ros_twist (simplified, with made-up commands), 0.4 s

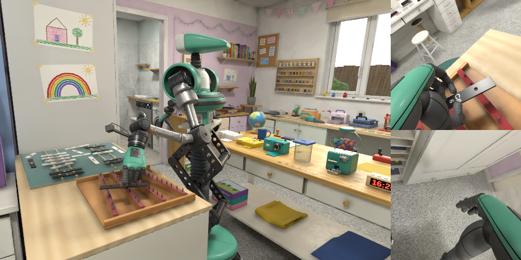R 316 -242 64, -24 -14 -96, 97 1 -24, 96, tips 15 -12 123, 21 106 124, 4 106 125, -13 107 122, -28 104 102. L 28 713 80, 21 13 -97, 55 -83 1, 8, tips 18 -31 107, 18 -62 109, 6 -45 63, -10 -43 56, -22 -42 51. Base. Camera -434 1376 442, 30 -93 -20, -95 -31 3

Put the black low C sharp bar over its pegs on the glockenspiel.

right_twist: {linear: {x: 0.000, y: 0.000, z: 0.000}, angular: {x: 0.00, y: 0.00, z: 0.00}}
right_gripper: {position: 0.096}
right_thumb: {thumb_x: 0.000, thumb_y: 0.000, thumb_z: 0.000}
right_index: {index_x: 0.000, index_y: 0.000, index_z: 0.000}
right_middle: {middle_x: 0.000, middle_y: 0.000, middle_z: 0.000}
right_ring: {ring_x: 0.000, ring_y: 0.000, ring_z: 0.000}
right_little: {little_x: 0.000, little_y: 0.000, little_z: 0.000}
left_twist: {linear: {x: -0.057, y: 0.076, z: -0.010}, angular: {x: -0.01, y: -0.01, z: 0.70}}
left_gripper: {position: 0.000}
left_thumb: {thumb_x: 0.000, thumb_y: 0.000, thumb_z: 0.000}
left_index: {index_x: 0.000, index_y: 0.000, index_z: 0.000}
left_middle: {middle_x: 0.000, middle_y: 0.000, middle_z: 0.000}
left_ring: {ring_x: 0.000, ring_y: 0.000, ring_z: 0.000}
left_little: {little_x: 0.000, little_y: 0.000, little_z: 0.000}
cmd_vel: {linear: {x: 0.000, y: 0.000}, angular: {z: 0.000}}
